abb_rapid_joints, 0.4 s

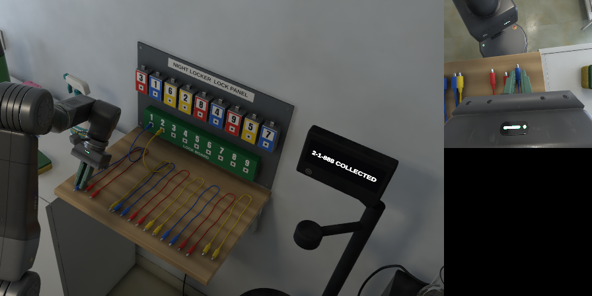R joints 2 36 80 13 95 -159, 456 -28 876, -49 23 -84, 43 90 0, 10. Torso joints 320. Base. Camera -433 -445 1858, 76 1 -65, 12 -99 12
MoveAbsJ [1.8,35.9,80.1,12.6,94.7,-158.9], vmax, fine, tool0;
g_MoveTo 10.4;
Set_torso [320.5];
Set_base [0.0,0.0,0.0];

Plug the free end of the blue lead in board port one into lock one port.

MoveAbsJ [2.3,30.7,75.3,10.5,98.2,-139.5], vmax, fine, tool0;
g_MoveTo 0.5;
